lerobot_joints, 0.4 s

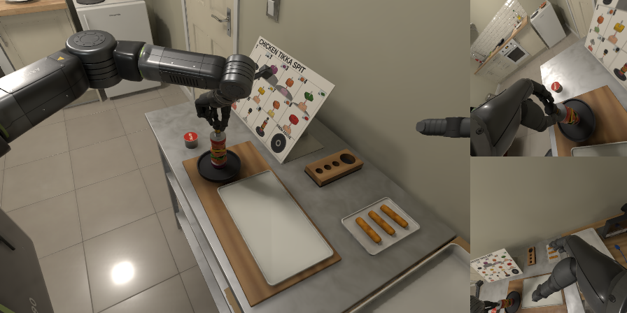R joints 91 56 -42 98 -98 90 -84, 505 -259 503, 28 77 -57, 81 -51 -29, 96, tips 15 -12 123, 21 106 124, 4 106 125, -13 107 122, -28 104 102. L joints 94 27 -97 75 68 -113 133, 547 245 194, 0 0 -100, -2 -100 0, 24, tips 15 -27 124, 24 -66 125, 6 -66 125, -10 -40 64, -21 -39 58. Torso joints 388. Camera 189 -271 675, 45 55 -70, 78 -62 2
{"right_j1.pos": 90.8, "right_j2.pos": 56.4, "right_j3.pos": -41.7, "right_j4.pos": 97.8, "right_j5.pos": -98.0, "right_j6.pos": 89.7, "right_j7.pos": -83.8, "right_grip.pos": 100, "right_thumb_x.pos": 14.9, "right_thumb_y.pos": -11.9, "right_thumb_z.pos": 123.1, "right_index_x.pos": 21.1, "right_index_y.pos": 105.6, "right_index_z.pos": 124.2, "right_middle_x.pos": 3.9, "right_middle_y.pos": 106.2, "right_middle_z.pos": 125.3, "right_ring_x.pos": -12.6, "right_ring_y.pos": 106.7, "right_ring_z.pos": 121.6, "right_little_x.pos": -28.1, "right_little_y.pos": 104.3, "right_little_z.pos": 102.2, "left_j1.pos": 94.2, "left_j2.pos": 26.7, "left_j3.pos": -96.9, "left_j4.pos": 75.3, "left_j5.pos": 68.3, "left_j6.pos": -112.6, "left_j7.pos": 132.7, "left_grip.pos": 25, "left_thumb_x.pos": 15.3, "left_thumb_y.pos": -27.5, "left_thumb_z.pos": 124.4, "left_index_x.pos": 23.5, "left_index_y.pos": -65.9, "left_index_z.pos": 125.2, "left_middle_x.pos": 6.3, "left_middle_y.pos": -66.4, "left_middle_z.pos": 125.2, "left_ring_x.pos": -9.8, "left_ring_y.pos": -40.3, "left_ring_z.pos": 63.8, "left_little_x.pos": -21.0, "left_little_y.pos": -39.0, "left_little_z.pos": 57.5, "t1.pos": 388.4}

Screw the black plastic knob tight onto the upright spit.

{"right_j1.pos": 91.1, "right_j2.pos": 56.1, "right_j3.pos": -41.7, "right_j4.pos": 97.5, "right_j5.pos": -98.0, "right_j6.pos": 89.9, "right_j7.pos": -83.8, "right_grip.pos": 100, "right_thumb_x.pos": 14.9, "right_thumb_y.pos": -11.9, "right_thumb_z.pos": 123.1, "right_index_x.pos": 21.1, "right_index_y.pos": 105.6, "right_index_z.pos": 124.3, "right_middle_x.pos": 3.9, "right_middle_y.pos": 106.2, "right_middle_z.pos": 125.3, "right_ring_x.pos": -12.6, "right_ring_y.pos": 106.7, "right_ring_z.pos": 121.6, "right_little_x.pos": -28.2, "right_little_y.pos": 104.3, "right_little_z.pos": 102.2, "left_j1.pos": 99.6, "left_j2.pos": 36.7, "left_j3.pos": -103.5, "left_j4.pos": 92.6, "left_j5.pos": 62.2, "left_j6.pos": -94.6, "left_j7.pos": 109.8, "left_grip.pos": 9, "left_thumb_x.pos": 16.2, "left_thumb_y.pos": -39.9, "left_thumb_z.pos": 121.7, "left_index_x.pos": 22.5, "left_index_y.pos": -58.8, "left_index_z.pos": 124.3, "left_middle_x.pos": 6.2, "left_middle_y.pos": -60.4, "left_middle_z.pos": 123.3, "left_ring_x.pos": -9.7, "left_ring_y.pos": -40.3, "left_ring_z.pos": 59.1, "left_little_x.pos": -20.0, "left_little_y.pos": -39.0, "left_little_z.pos": 54.5, "t1.pos": 386.9}
